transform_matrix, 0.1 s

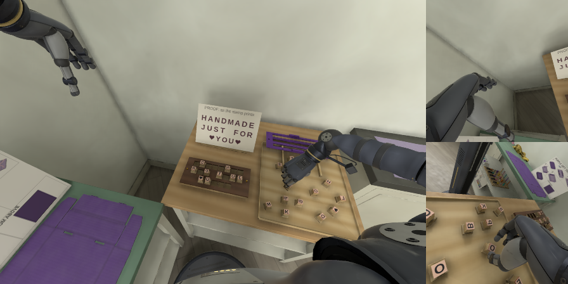R 349 -387 49, 0 0 -100, -30 95 0, 13, tips 15 27 124, 15 66 125, 7 44 74, -10 40 66, -21 39 59. L 537 202 474, 0 0 -100, -100 0 0, 96, tips 15 12 123, 21 -106 124, 4 -106 125, -13 -107 122, -28 -104 102. Base. Camera 125 -16 665, 63 -13 -77, -21 -98 0
right matrix: -0.953 -0.304 0.001 0.349 -0.304 0.953 0.000 -0.387 -0.001 0.000 -1.000 0.049; gripper: 0.013; thumb: 0.015 0.027 0.124; index: 0.015 0.066 0.125; middle: 0.007 0.044 0.074; ring: -0.010 0.040 0.066; little: -0.021 0.039 0.059
left matrix: 0.001 -1.000 0.000 0.537 -1.000 -0.001 0.000 0.202 0.000 0.000 -1.000 0.474; gripper: 0.096; thumb: 0.015 0.012 0.123; index: 0.021 -0.106 0.124; middle: 0.004 -0.106 0.125; ring: -0.013 -0.107 0.122; little: -0.028 -0.104 0.102
base: 0.000 0.000 0.000

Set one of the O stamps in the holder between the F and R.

right matrix: -0.952 -0.305 0.002 0.351 -0.305 0.952 -0.001 -0.386 -0.002 -0.001 -1.000 0.037; gripper: 0.010; thumb: 0.015 0.028 0.124; index: 0.015 0.064 0.125; middle: 0.007 0.043 0.074; little: -0.021 0.040 0.059
left matrix: 0.001 -1.000 0.000 0.537 -1.000 -0.001 0.000 0.203 0.000 0.000 -1.000 0.474
